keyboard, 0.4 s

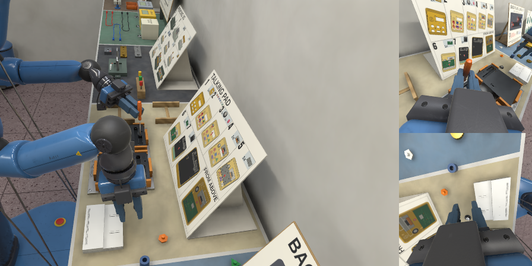R -94 588 470, 16 99 -2, -97 15 -20, 29. L -139 547 841, 80 31 -52, -55 0 -84, 13. Base. Camera 667, 7 58 81, 99 -12 0

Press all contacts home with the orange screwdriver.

L> d2 r5 s1 x13
